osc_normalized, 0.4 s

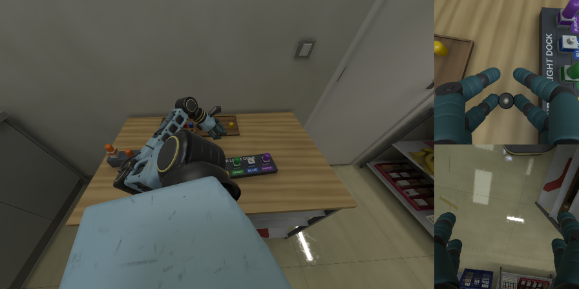R 411 -181 273, 0 0 -100, 0 100 0, 112, tips 19 -66 131, 19 66 131, -19 66 131, -19 -66 131. L 232 575 137, 64 -2 -77, -4 -100 0, 14, tips 19 15 131, 19 -15 131, -19 -16 132, -19 16 131. Base. Head 74 47. Camera 73 77 618, 18 65 -73, 96 -27 0

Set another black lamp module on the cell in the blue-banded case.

[0.000, 0.000, 0.000, 0.000, 0.000, 0.000, -1.00, 0.000, 0.000, 0.000, 0.000, 0.000, 0.000, 0.000, 0.000, 0.000, 0.000, 0.000, 0.000, 0.355, -0.447, -0.038, -0.003, -0.003, -0.438, 0.75, 0.000, 0.000, 0.000, 0.000, 0.000, 0.000, 0.000, 0.000, 0.000, 0.000, 0.000, 0.000, 0.000, 0.000, 0.000, 0.000, 0.000]
